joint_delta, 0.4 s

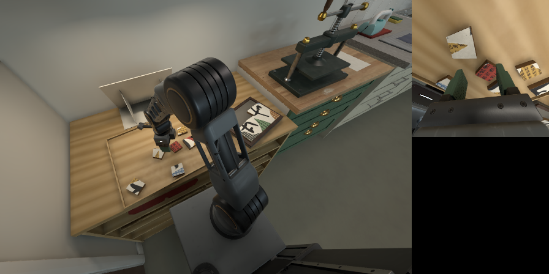R joints -16 22 118 0 40 -44, 442 106 65, 0 0 -100, 86 -51 0, 58. Torso joints 448. Base. Head -27 54. Camera 5 133 666, 52 -27 -81, -46 -89 0

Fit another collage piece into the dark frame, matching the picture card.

R429540463505496618500
